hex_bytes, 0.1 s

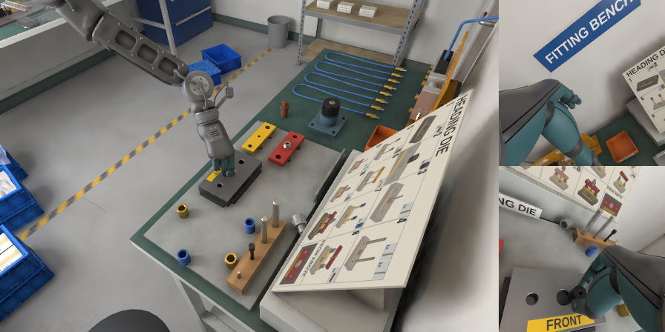R -81 587 531, -1 100 0, 42 0 -91, 10, tips 15 29 124, 16 64 125, 7 46 63, -10 44 55. L 320 161 683, 0 100 0, -83 0 56, 96, tips 15 12 123, 21 -106 124, 4 -106 125, -13 -107 122. Camera 658, -2 74 67, 100 3 0

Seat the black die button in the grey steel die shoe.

800800800800800800FFF800800800800800800800800800800800800801800800800800800000800800800800800800800800800800800800
